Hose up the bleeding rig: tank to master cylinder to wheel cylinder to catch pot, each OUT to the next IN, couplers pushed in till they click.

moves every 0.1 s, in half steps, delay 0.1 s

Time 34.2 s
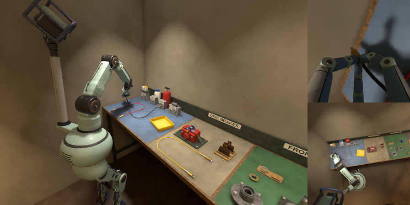C524 R419649628469577557536564432006t500490644i511505644m490504644e415541533

R529500515498548492500t500506497
R528504512499544495500i480494488
R523504511501536494500
R522506510503534495500
R522508510505534496500m520494488
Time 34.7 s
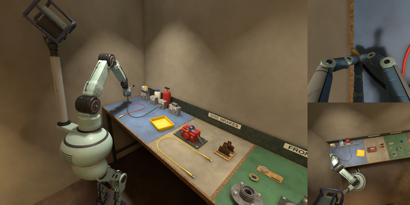C524 R429649632503579561505561421006t500490643i511505644m490505644e410539533

R522510510505532496500i480494487
R521512512505530496500
R521512512508532495500m520494487
R523514511510532494500
R528518516513536494500t500505497i479494487
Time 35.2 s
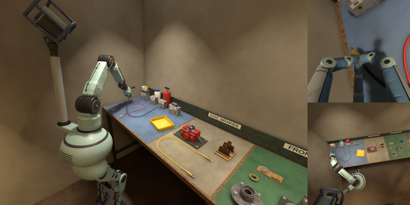C524 R436652635525575561483565426006t500490643i511505644m490505644e407542537

R533522519516542493500
R534526520518544492500i479495487
R536526521523542493500
R533524522523536493500t500505498
R529520522520530493500
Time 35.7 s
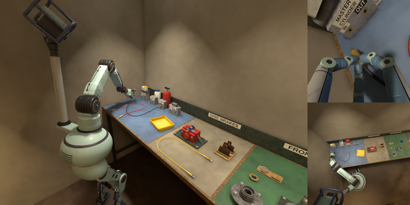C524 R445658640552563557463577448006t500490643i511505644m490505644e404553546

R526516520515520495500t500504498m521494487
R524514519509512496500i478495486
R514506511505506499500
R505502503503502499500
hold
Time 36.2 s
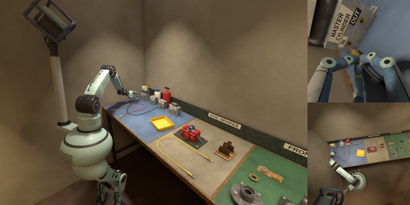C524 R453661645564554554458584465006t500490643i511505644m490505644e404563551

Rm521494486
hold
R504500505500502500500t500503499
R509500508
R511500509500502500500
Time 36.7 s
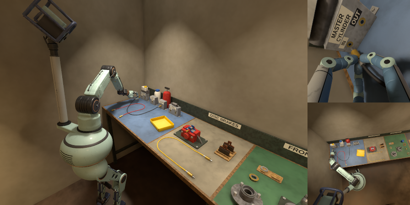C524 R453661645565554554459584466006t500490643i511505644m490505644e404564552

R509500508500504500500
R507500504
hold
hold
Rt500503499
hold
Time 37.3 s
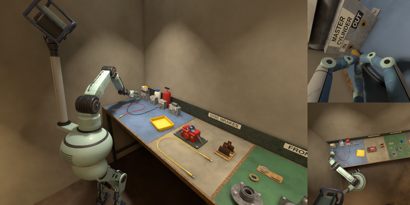C524 R455661646566554553458584466006t500490644i511505644m490505644e405566552

R502500501
R502500504501500498500
R504500505t500502499i477496486
R506500506
R509500508
R511500509m521495486
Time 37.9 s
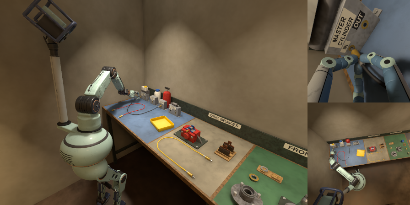C524 R456661647566553553459585467006t500490644i511505644m490505644e405567553

R513500510i478496486m521495487
R518500513
R522500518t500501500
R520500517
R524498519t500508495i484490490m516490490
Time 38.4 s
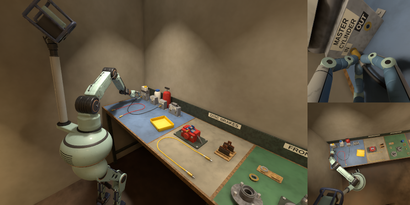C524 R458662649566554553458584466007t500491643i511507644m490507644e406569553

R527500521
R526498520
R520496514
R514500508
R505502503t500504498
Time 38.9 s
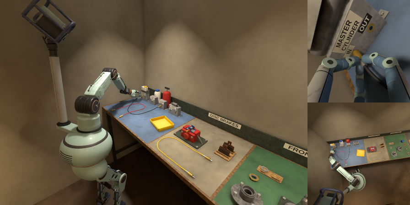C524 R459661650566554553458584466006t500494641i512509643m491508643e407569553

R501504498
R498504496t500503498i487492493m512492493
Rt500502499i496498498m505498498
R501502498t500501499i501503500m500503500
Rt500499499i503504500m498504500
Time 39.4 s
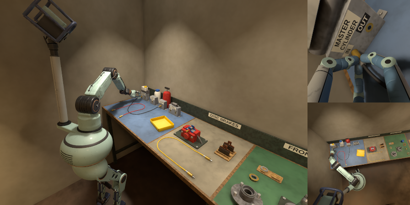C524 R459661650566553553458585467005t500492642i511506644m490505644e406569553

hold
Ri501502500
Ri499500500
Ri498499500
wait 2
R493488496
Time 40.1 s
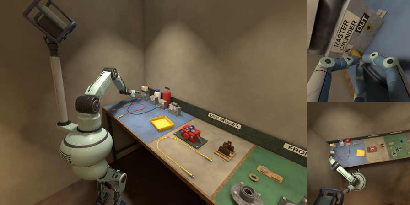C524 R459662649566553553459585467011t500491641i513509644m488509644e406569553

R487474487498496499500
R483462478489484498500
R483460469479470497500t500496502i501500500m499500500
R485462459472458497500t500492504i503501502m496500502
R485468451468450495500t500491504i504502502m495501502
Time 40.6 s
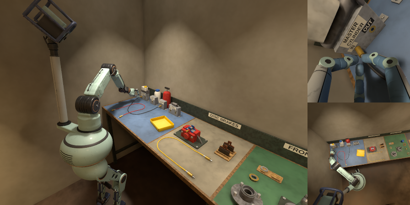C524 R456655646562555556463583459010t500491641i513508644m488510644e406558548

R484470444465444493500t500493503i504502502
R486474441467444492500t500496502i503501501
R489480447474450494500
R491488453475454495500t500498501m499500501
R491490455478458494500
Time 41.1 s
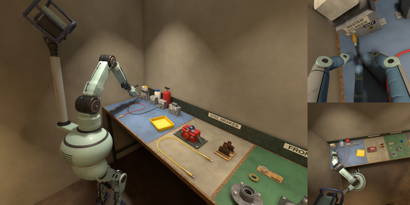C524 R451647632537570561496567426024t500480646i517510646m483510646e411540534

R492492454481460496500
R491494453481458496500
R492494451481456496500
R492496447481452496500
R491496441480446495500
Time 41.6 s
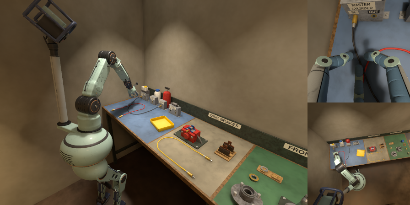C524 R447645620517580558531551420025t500479647i518510646m482510647e414533525

R489496433480440495500
R487498427479434497500
R487500427479432499500
R488504430479432499500
R489506433480432502500
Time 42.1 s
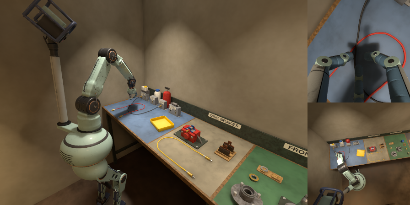C524 R443644600489590541577534446025t500479647i518510646m482510647e417528518

R489508433480430507500
R487510432481430509500
R488514435481430512500
R487516439482432515500
R487518439482432519500
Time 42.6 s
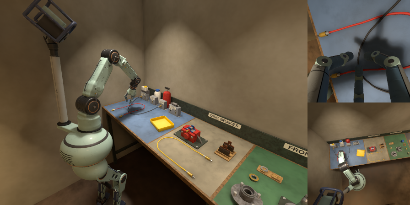C524 R438646580465593510594535498025t500479647i518510646m482510647e422531519

R487520443481436521500
R487522448479438525500
R486524452479442527500
R487528455479446527500
R488526465480454526500
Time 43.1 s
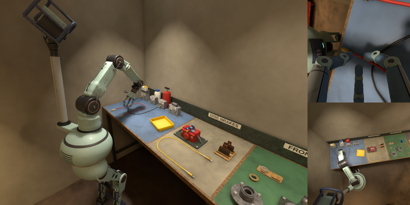C524 R434651563452582469570557542025t500479647i518510646m482510647e427542529

R488524472482462522500
R490524478487476518500
R491522483490486513500
R494514490
R498506496497498501500
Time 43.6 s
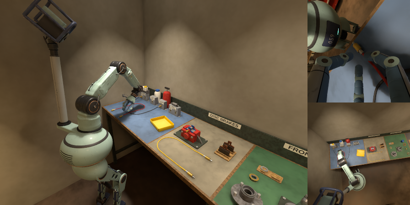C524 R431658555451566444543575551025t500479647i518510646m482510647e429554537

R500500500
hold
R499502497
R487520483500502500500
R475536467
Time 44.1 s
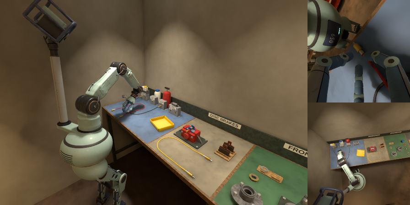C524 R430658554451565442542576550025t500479647i518510646m482510647e429555538

R472538465500502500500
R479530473
R489522487
R496516495
R500510500m499501500
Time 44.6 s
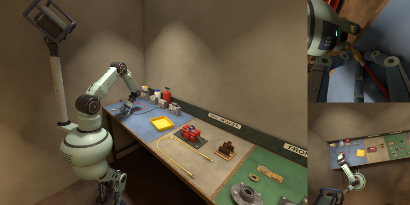C524 R425666547450565443543576549025t500479647i518510646m482510647e429556538

R498508499t500501499m501502500
R498506499t500505498i496501499m505500499
Rt500508497i491499497m510498497
Rt500510496i487496495m513496494
Ri491498496m509497495
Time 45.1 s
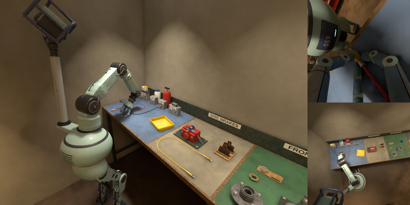C524 R425668547450566443543576549014t500484645i514505644m487505644e429556539

Rt500505498i492497497m508497496
Rt500505498i492497496m508497496
R500500500
R500492500
R500484500
R500476500i491497496m509497496
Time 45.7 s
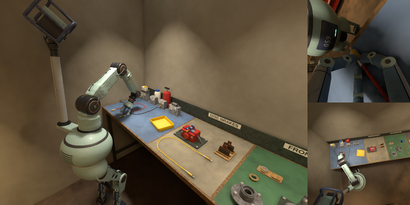C524 R425667547450565443543576549008t500488643i511505643m489504643e429556539

R500470500t500503499
R500464500
R500464500
R500478500
hold
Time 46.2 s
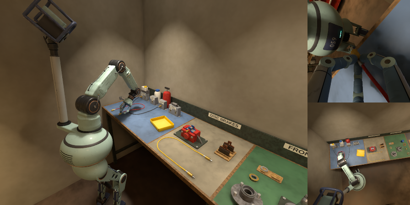C524 R425659547450566443543576550008t500488644i511505644m489504644e427550536

R500498500
Rt500502499i491497495
R500498500501502498500t500504498i488495493m512496493
R504488500502506492500t500508496i484493490m516494490
R510474499505512484500m517493490
R515462497511520474500i484493490
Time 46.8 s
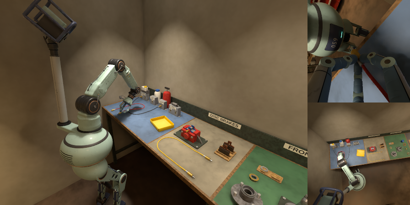C524 R425657547451567444546574549007t500489643i511504644m490504644e427548534

R521458496512528468500
R527460497513532466500i483493489
R529462498513532466500
R532464498512534468500m517494489
R532466498513534470500
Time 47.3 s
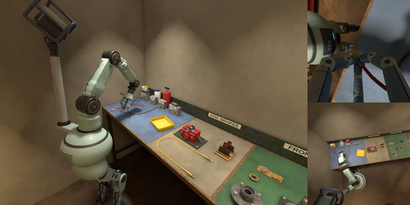C524 R432647547461585464576551540006t500489643i511504644m490504644e421531519

R536470498513536470500
R536472498513538470500
R536474498514538473500
R539474497515538474500t500506497
R541478497517540475500i482494489
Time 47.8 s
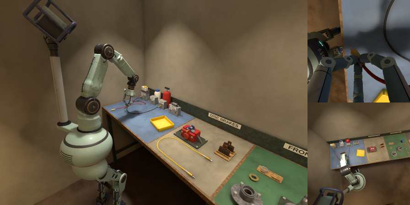C524 R442639547478597486596524513006t500489643i511504644m490504644e415520505

R541480497516540477500
R541482497515540479500
R542486499515542479500
R545488499517542480500
R546490497517542482500m517494489
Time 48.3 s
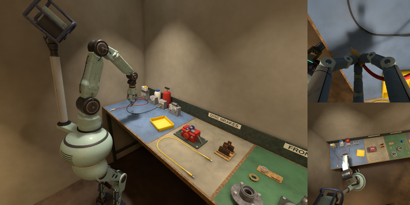C524 R454634547498600506597503476006t500489643i511504644m490504644e410515495

R546492497518542485500
R548494498518542485500
R549496499520542486500
R549500499520542486500i481495488
R552504498521544489500
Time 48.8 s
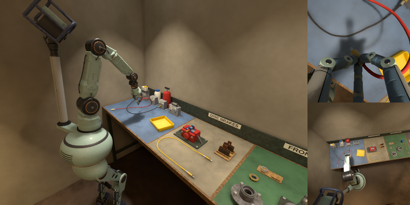C524 R468632547518596520580498440006t500489643i511504644m490504644e408513491

R552506498522542490500m518495489
R549508499519538491500
R545508499518536492500
R542510499518532492500
R539512500517528494500t500505498
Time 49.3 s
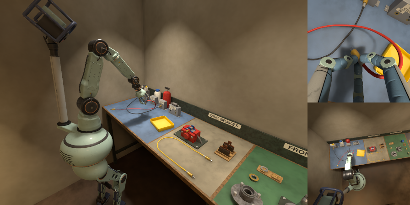C524 R481633547534590527554505416006t500489643i511504644m490504644e412514492

R539512500516528496500
R540514498518528497500
R540516498517526494500
R540518498519526495500
R540520498521528496500i480495488
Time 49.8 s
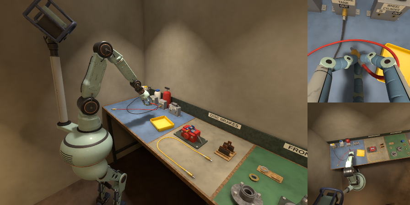C524 R493637547547583531528520406006t500489643i511505644m490504644e418517496

R542522499523528497500
R551528500525530496500
R557536501530534497500
R561542503534536497500
R561544506534534497500
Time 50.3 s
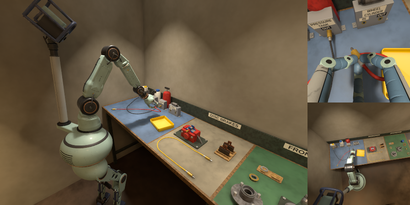C524 R507644547559573534501542409006t500490643i511505644m490504644e429525502

R561550506537534496500
R560552508539532497500
R552548510536526498500m519495489
R542538511530520497500
R535530511521514496500i480495487
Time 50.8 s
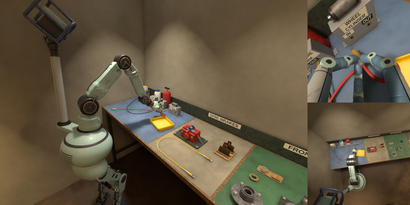C524 R524657549571560538478570432006t500489643i511505644m490505644e445540510

R528522512512506495500
R516512509m519495488
hold
R500500500500502500500t500510494i483491490m517491489
hold
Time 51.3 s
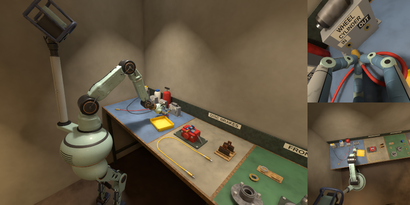C524 R530662551575554539475577441006t500490643i511505644m490505644e451548513

R500500500500500500500t500510495
hold
hold
R504500505505500496500
R508500510508502491500
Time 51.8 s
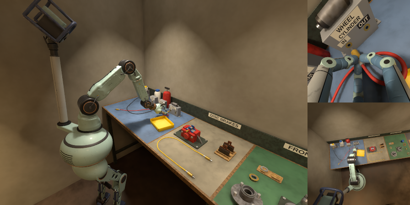C524 R530662551575554539475577441005t500491643i511504644m489504644e451548513

R507500509
hold
hold
hold
R502500501501502498500
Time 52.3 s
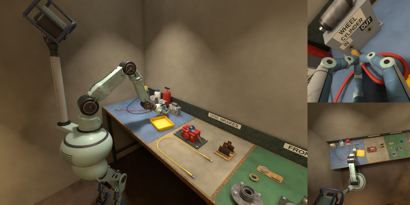C524 R531661553577549540478580444005t500491643i511504644m490504644e452550514

R502500504502502497500
R504500505
R507500504
R510500506
R511500509
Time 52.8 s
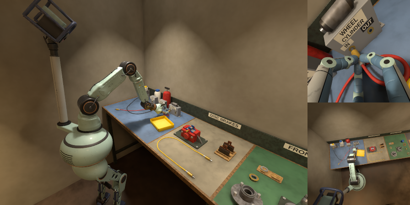C524 R532661553578548540478581445005t500491643i511504644m490504644e452551515

R512500512
R515498514
R519500516
R520498517
R525498521
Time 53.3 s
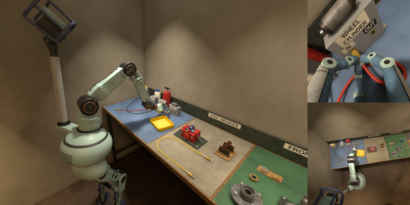C524 R534661555578548539478581445005t500492642i511506644m490506644e452552515

R526498522
R521496519
R519496518
R513498513
R507502504
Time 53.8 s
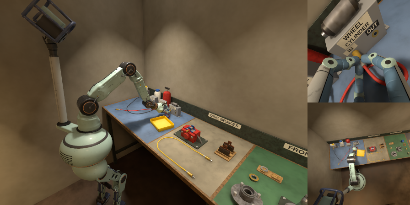C524 R535661556578549539477580445005t500494642i511507644m490507644e452552515

R502502501
R499504497t500504497i487492492m513492492
R499502497t500502499i495498498m505498498
R498502499t500500499i501502500m499502500
Rt500498500i503503500m497503500
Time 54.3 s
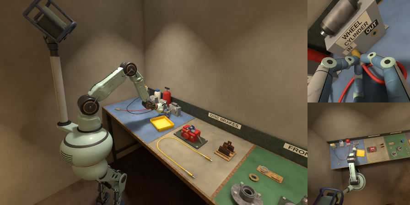C524 R535661556578548540479581445006t500492642i511506645m489506644e452552515

Rt500498500i502503500m497503500
hold
Rt500499500m500501500
hold
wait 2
R493488496
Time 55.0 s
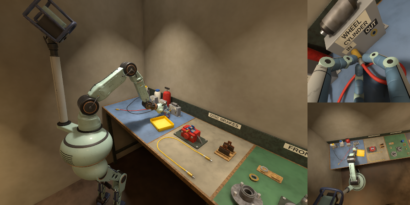C524 R534661556578548540479581445013t500489642i514509645m487509644e452552515

R481472493497498501500
R459456494482492503500t500496502i501500501m498500501
R433446500465482507500t500494502i502501501m497501501
R407446508452470514500t500493503i503501501m496501502
R393456516448462518500t500494502i503501501
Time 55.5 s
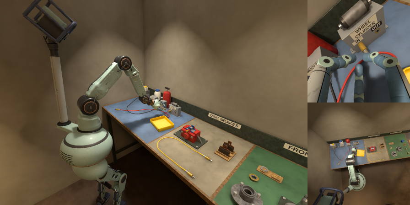C524 R526653555574555538481572434016t500486644i515509645m485509645e444541512

R387466522451456520500t500496502m498501501
R388476524457452521500
R402484524467454520500
R416488520474458517500
R423492520478460517500
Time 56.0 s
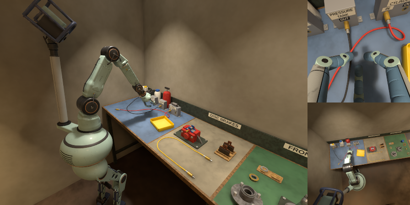C524 R494645561546582535508535407024t500479647i517510646m482510646e425525506

R424496522482460519500
R415496526484452523500m499500500
R404498529485444526500
R399502529488440528500
R394508530491436532500
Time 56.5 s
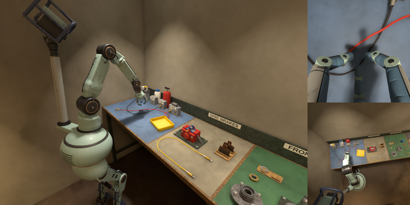C524 R469645567513593533543525413025t500479647i517510646m482510646e419521504

R397510530496436535500
R402514528499438537500
R406518526504440540500
R411522524509442540500
R417526523512446542500
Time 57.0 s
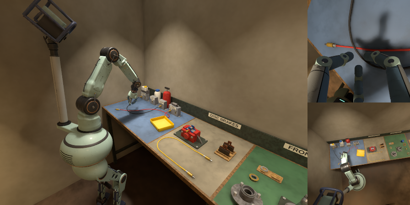C524 R441648574465590526574543448025t500479647i517510646m482510646e422526512

R422528521515450541500
R435530520514458539500
R450530514515468534500
R462528510511478525500
R473526507505486515500
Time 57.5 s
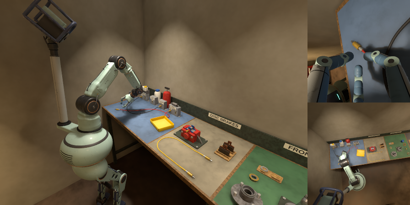C524 R422655579430569515568572485025t500479647i517510646m482510646e431542526

R485516503502492508500
R495506501
hold
hold
R479522504
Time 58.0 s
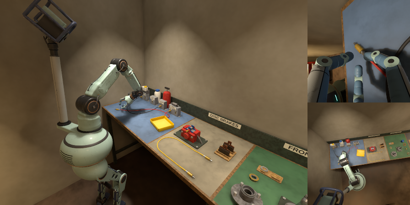C524 R419658580426566513565576489025t500479647i517510646m482510646e433547530

R461542507
R461542507
R469532505
R483522501
R495516501
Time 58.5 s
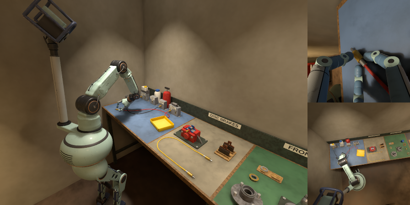C524 R411667581425565512565576489025t500479647i517510646m482510646e431552534

R500510500i501502501m500502501
R499508502i501503501
Rt500504499i496501500m504502500
R497506501t500508497i492499497m509499497
Rt500511495i487496494m513497494
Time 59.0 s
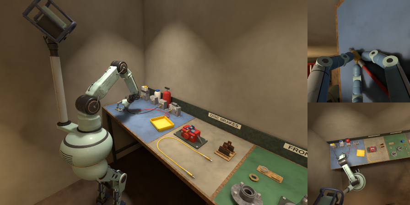C524 R411668581426566513565575489019t500482646i515505645m483505645e431553535

Rt500509496i489497495m511498495
Rt500495503i505506504m496506504
Rt500497502i502503502m499503502
Rt500501500i498501500m502501500
R500498500i497500499m503501499
R500490500t500505498i495499499m506499499
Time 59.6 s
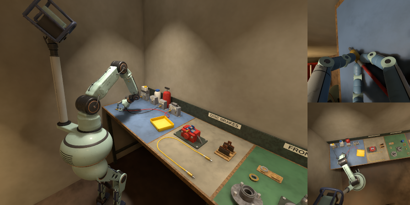C524 R411668581426566513565576489012t500484646i512505644m488505644e431553535

R500480500t500504498i493498497m507498497
R500472500t500505498i492497497m508497497
R500466500i491496496m509496496
R500464500t500504498i490496495m510496495
R500470500i489495494m511496494
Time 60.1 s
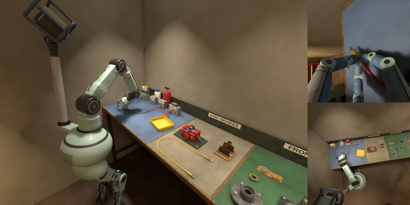C524 R411661581426566513565575489007t500490643i511505644m489505645e429549533

hold
Rt500503499
R500500500i489496494
hold
hold
